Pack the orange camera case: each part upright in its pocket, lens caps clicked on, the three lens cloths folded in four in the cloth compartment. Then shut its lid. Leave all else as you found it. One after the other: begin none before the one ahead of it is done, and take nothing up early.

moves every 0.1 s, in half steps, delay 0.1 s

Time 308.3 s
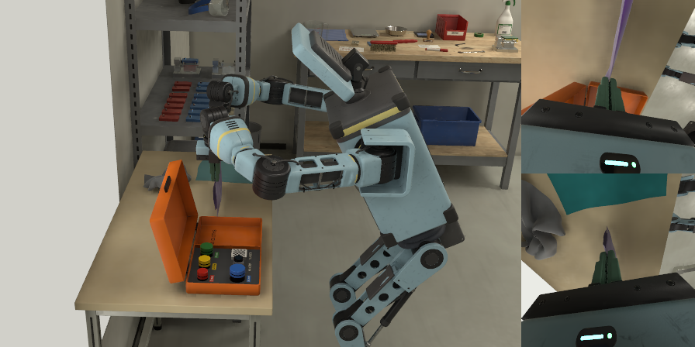C525 R469730791500599486600500500002e516695857 L470732738500599514600501500002e513697668

hold
hold
hold
hold
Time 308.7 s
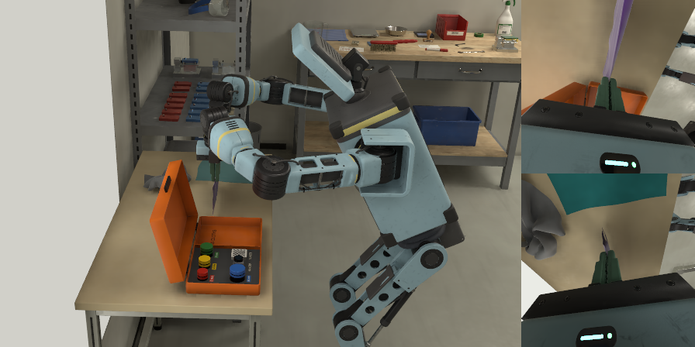C525 R469730791500599486600500500002e516695857 L470732738500599514600501500002e513697668

hold
hold
hold
hold
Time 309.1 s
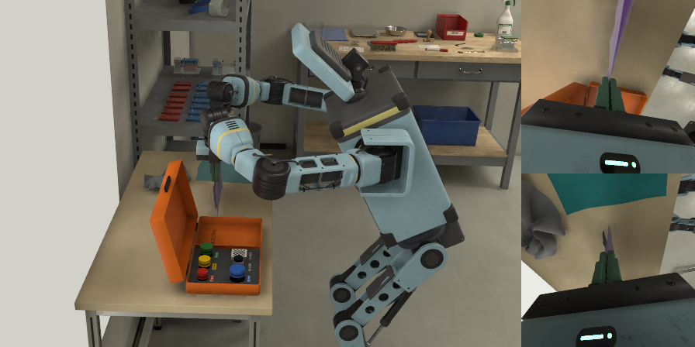C525 R469730791500599486600500500002e516695857 L470732738500599514600501500002e513697668

hold
hold
hold
hold
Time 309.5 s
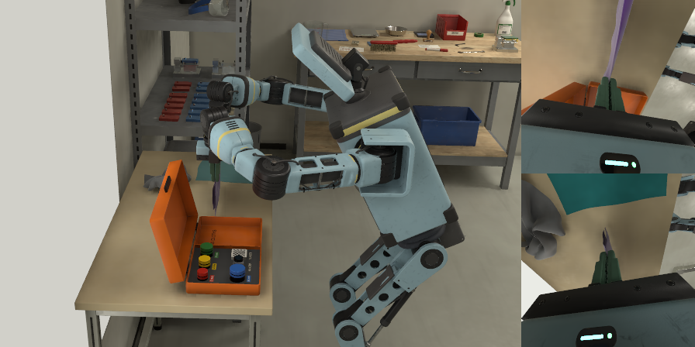C525 R469730791500599486600500500002e516695857 L470732738500599514600501500002e513697668

hold
hold
hold
hold
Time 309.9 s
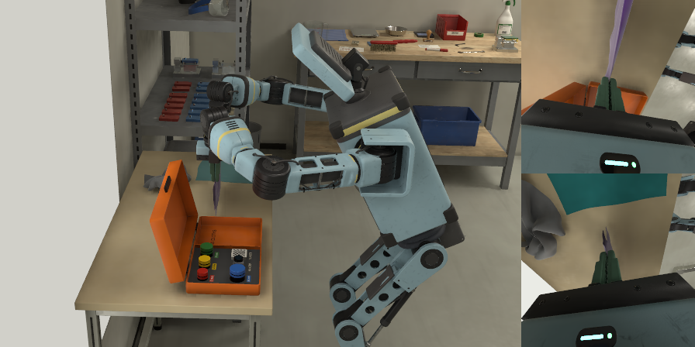C525 R469730791500599486600500500002e516695857 L470732738500599514600501500002e513697668

hold
hold
hold
hold
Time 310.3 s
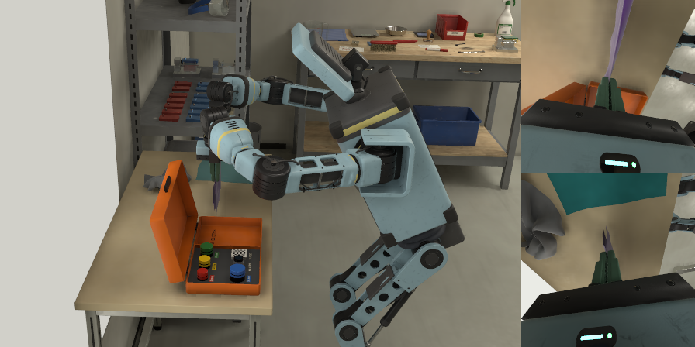C525 R469730791500599486600500500002e516695857 L470732738500599514600501500002e513697668

hold
R502500502500504500500 L496500502500504500500
R504500506500508500500 L490500504500508500500
R508500510500514502500 L484500509500514500500
R512500512500518502500 L476500513500518500500
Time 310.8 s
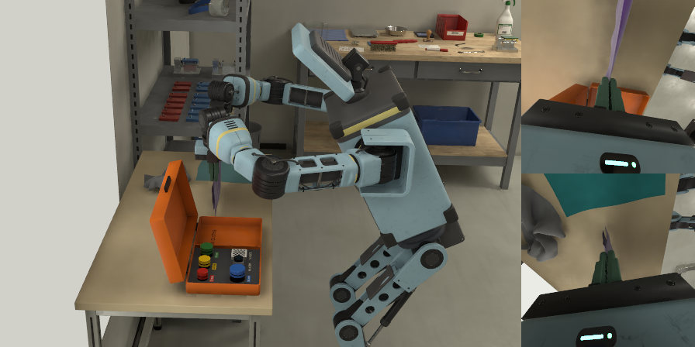C525 R470730791499599486600500496002e516695858 L468732738500599514600500496002e512697669

R516498513500524502500 L471498519500524502500
R518498513500528500500 L467498523500528502500
R518498513500530502500 L465498525500530502500
R518500511500530502500 L463500527502530502500
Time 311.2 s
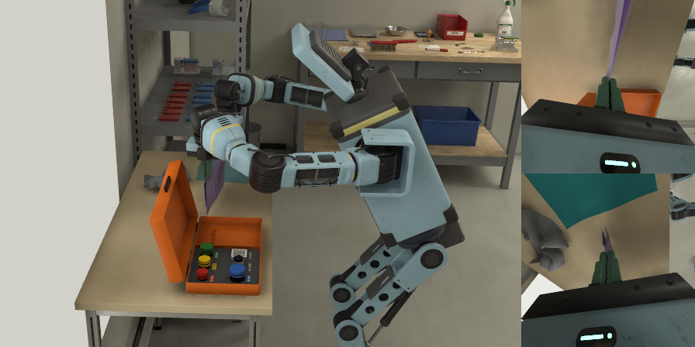C525 R474730794496599487597501477002e518695863 L462732743502599514597501477002e510696676

R518500511502530502500e511490518 L465500529502530504500
R518498509502530500500 L465498529500530504500
R518498507500530500500 L465498531500530504500
R516500505500528502500 L467498533502530502500
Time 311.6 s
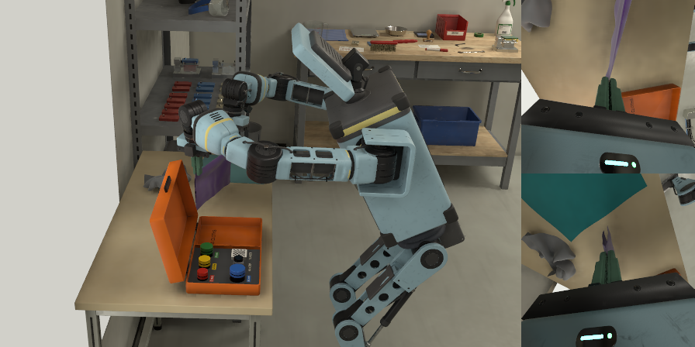C525 R477730796491599489590503456002e521694867 L454732749504599514590503456002e508694688

R514500506502530502500 L467500535502530502500
R514498504502530500500 L467498535500530502500
R514500502502528502500 L471500533500528504500
R512502500502524502500 L477502531502524504500
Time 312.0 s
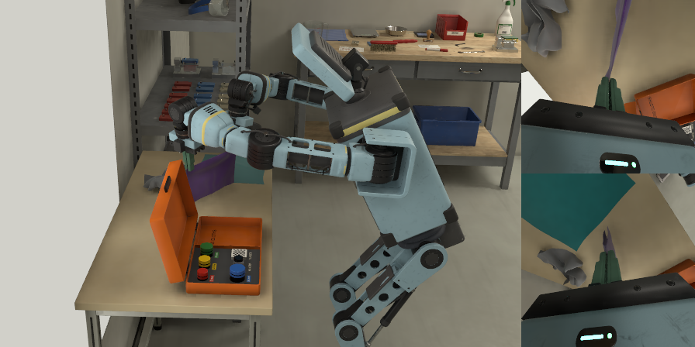C525 R480730797488599491579504439002e522693869 L448732755506599514579504439002e508691705

R514508496502518502500 L485508519502518504500
R514516490504510504500 L498516502504510506500
R515524483506504506500 L510524488506502506500
R517528479508500506500 L515528477508500506500
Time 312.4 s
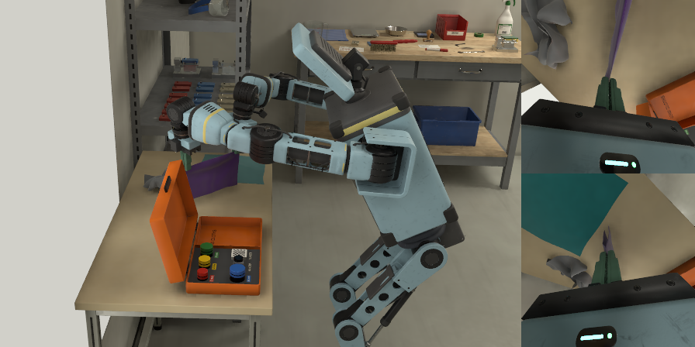C525 R483732796484599496570508429002e522693868 L445734759504599515570508429002e509690713

R519530479508500506500 L519530475508500508500
R523530479508500508500 L523532477508500508500
R523530477510500510500 L523532475508500508500
R523530477510500510500 L523532473510500510500
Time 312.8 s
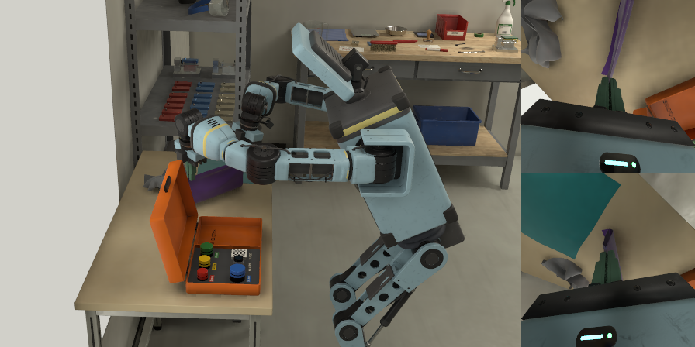C525 R488739792479598502569516430002e520695865 L450741755498598521569516429002e507698693

R523532477508500508500 L523532473510498510500
R523530477508500508500 L523532473510498508500
R525530477510500508500 L523532475510500508500
R523530477510500508500e485502466 L523532473510500510500
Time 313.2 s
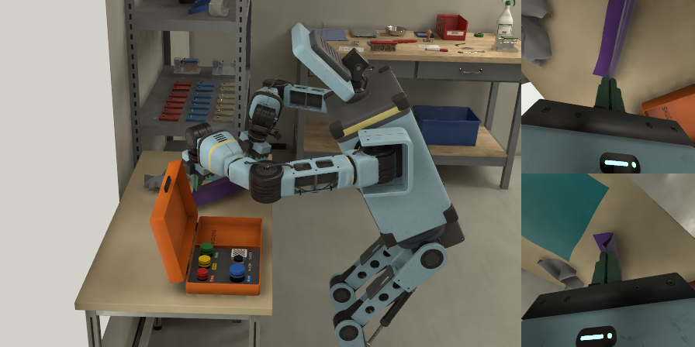C525 R492745786472596508567526431002e517697859 L455747749492596528568526431002e510705678

R523532477510500510500 L523532473510498510500
R523532477510500510500 L523532473510500510500
R525532477510500508500 L523532473508500508500
R521528479508500508500e487500458 L521530475508498508500
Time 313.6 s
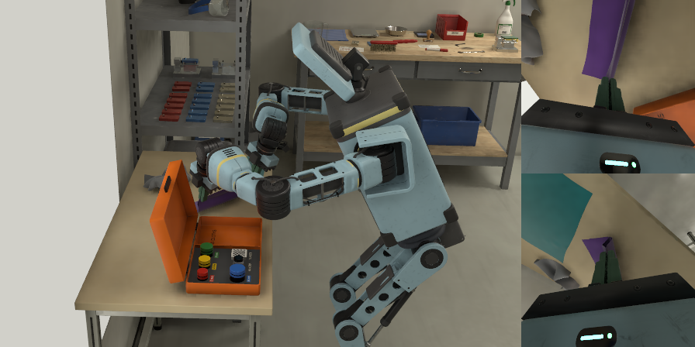C525 R497751782466593514566534433002e514699851 L459753745486593534565535433002e515711666

R519524481508500506500e487482460 L519528477506498508500
R517520483506500504500e489486470 L515522481504500504500
R516518485e493500476 L513518484502500502500
R512516490 L512514486
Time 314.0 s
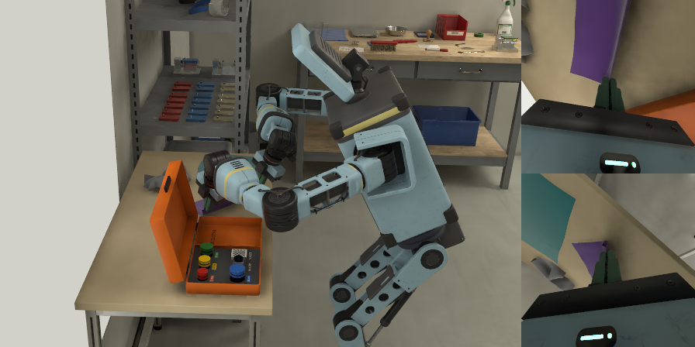C525 R502757777461590519564541435002e511698843 L464759740482590539564541435002e520716658

R510514492502500500500 L510514488502498502500
R508510494 L506510490
R504504496 L504506492
R502502500500500500500
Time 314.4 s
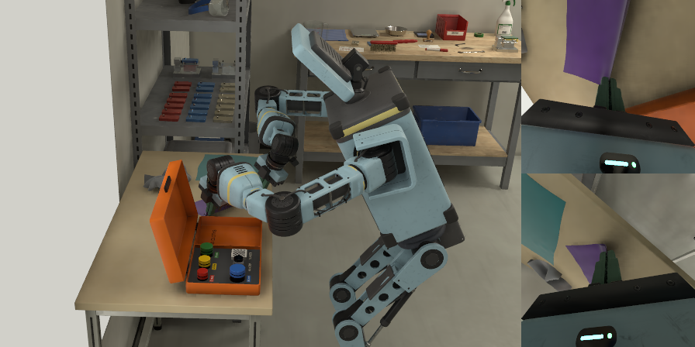C525 R503760775461590520564542435002e510699839 L465762738481590540563542435002e522717655

hold
hold
hold
R500500500500500500522 L500500498500500500522
hold
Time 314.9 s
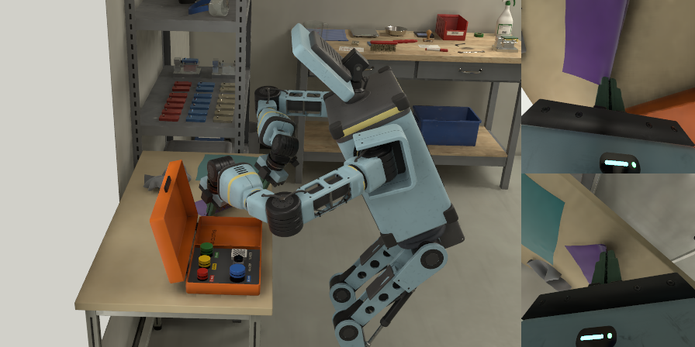C525 R503760775461590520564542435002e510699839 L466762738481590540563542435002e523717654

R500498500 L500498498
hold
hold
hold
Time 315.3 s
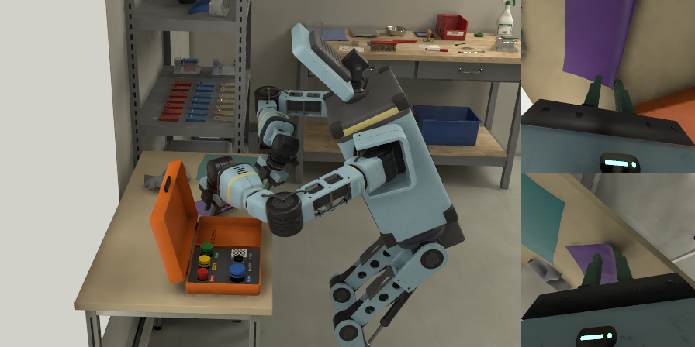C525 R504760775461590520564542435024e510699839 L466762738481590540563542435024e523717654

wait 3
R500498500
R500496500 L500496500
R502494498 L502492498
R504488496498500498503 L504486496498500498503
R508478492 L508478494
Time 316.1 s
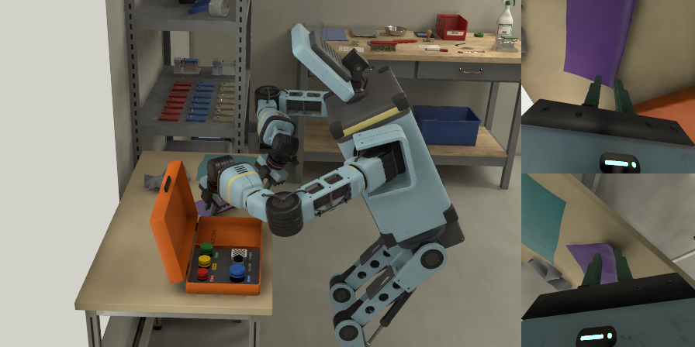C525 R504759775461590520564542435024e510699839 L466761738481590540563542435024e523717654

R506470494496498496504 L512470492496498496506
R502466496492492494500 L516466487494492492500
R492468504490482494504 L518468489496486490504
R482476513488474496500 L522476495498478488500
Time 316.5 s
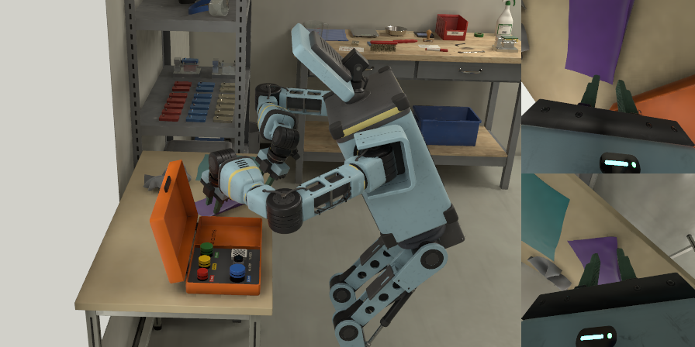C525 R505753774463592516567538436031e511696841 L468755736483592536566538436030e522714653

R473484519488470496503 L522486499498474486503e496484502
R469490521488468494500 L522490503498472486500
R469492521488466492504 L522492505500470486504
R469494519488466492500 L522494507500470486500
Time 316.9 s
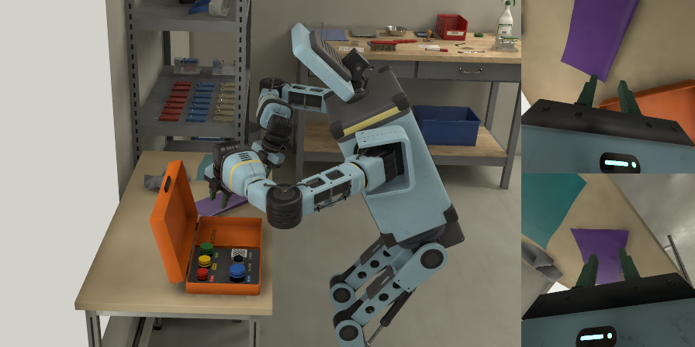C525 R500749777465594500580530449038e515695854 L473751736485594532580530449037e522710653

R466492515488468492503 L520490509502472488503
R466492515488468492500 L520490509504472488500
R466492513488468492503 L520492511504470486504
R468494513490468492500 L521494515504470486500
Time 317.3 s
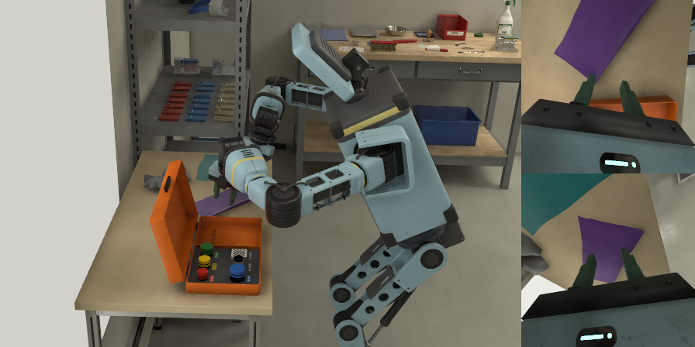C525 R493748781473595484592521468045e520697866 L477749737488594530592522468044e521710653

R468492511490466492504 L519494517504470488503
R470492509490466490500 L519492517506470488500
R472492507492470490500 L519492517506472488500
R474494503492474492500 L515494516506474490500
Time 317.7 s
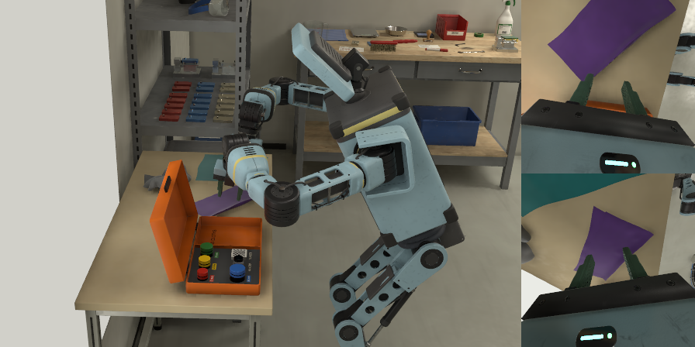C525 R486746783485595471599513491052e523699871 L482748741490594531599513491051e520710655

R480496503494478492503 L512496514506478494503
R486498502496484494500 L508496510504486496500
R494498500498492498500 L504498506502494498500
hold
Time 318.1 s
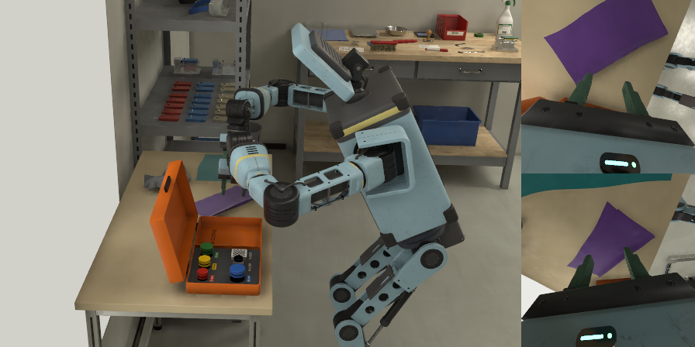C525 R482745784496594465600507507055e522700870 L484747744490594533599508507054e520711656

hold
hold
R496502500500496500500 L500502502500496498500
R492504498500492498500 L502504504502492498500
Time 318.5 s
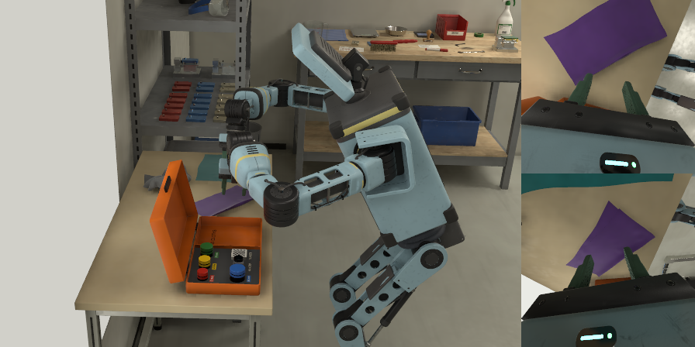C525 R481745784496594465599507508055e522700870 L484747744490594534599508507054e520711656

R490506494498488498500 L504506510502488498500
R486508492496482498500 L506508514504482500503
R482512489496476496500e487506478 L509512520506476500500
R480516487496474494503 L507514522506474498500
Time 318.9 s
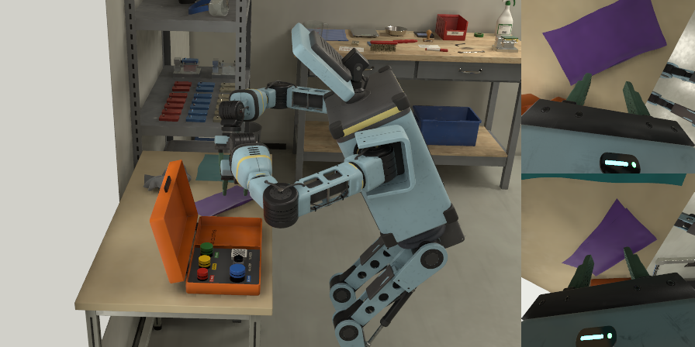C525 R479746783502593463598506519055e521702867 L486748747488593535598506519057e520712657

R481516485496472494500 L505516524506472498500
R482516487496470494500 L505516524508470498500
R484514487496470496500 L503514524508470500500
R485514484496470496500 L501514526506472500500e494508514
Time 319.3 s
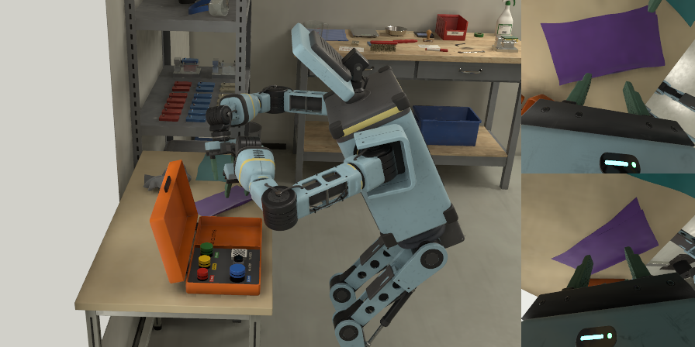C525 R475749780513592462593503537058e517704860 L487751751483592536593503537057e519715659

R489516484496472494500 L499516526506472500500
R490516486498472494503 L495516524508470502503
R492518486498470494500 L495518524508470502500
R494518486498472494500 L493518522506472502500
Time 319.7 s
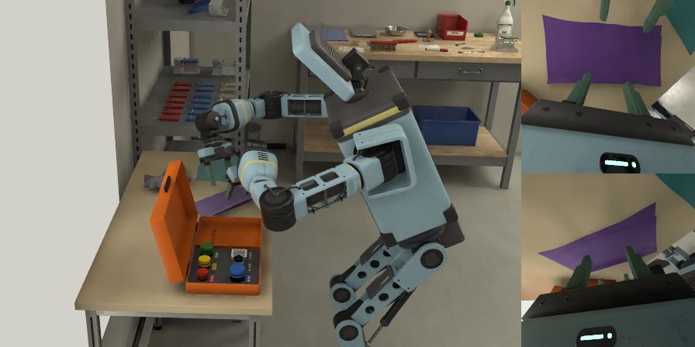C525 R472753776526590464581500559061e514706851 L486755757474589536581500559060e518718662

R498524488498480496500 L493524518504480500500
R500528492500488498500 L494528512502488500500
R500526496 L496526506
R502522498 L498522502
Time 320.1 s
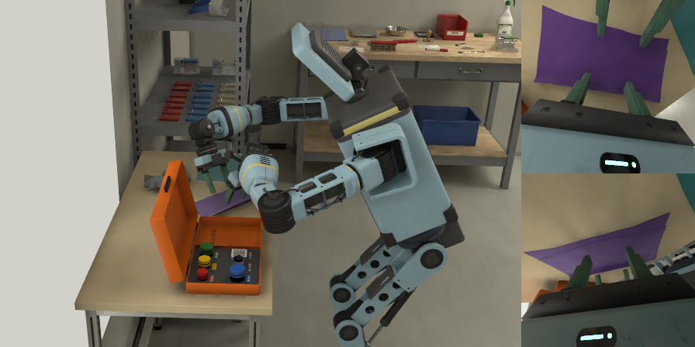C525 R472757774533588467572498569061e512709843 L485759760469589535573498569060e518722666

R502518500500500500500 L500516500
R500512500 L500512500
R498506500 L500508500
R500506500 L500506500
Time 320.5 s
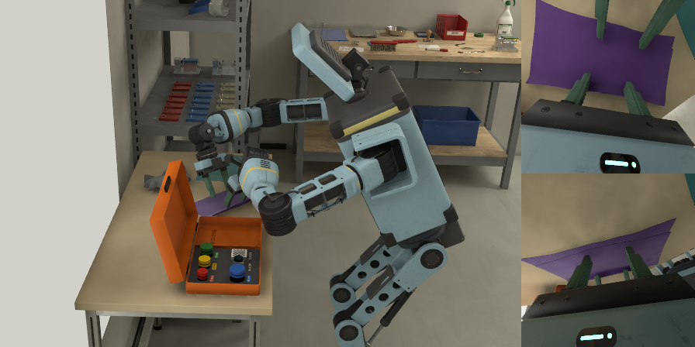C525 R472761774534588467572498569061e512711842 L485763761469589535572498569060e518724666

R500504500 L500504500500500500497
L500504500500500500496
hold
L500500498500500500503
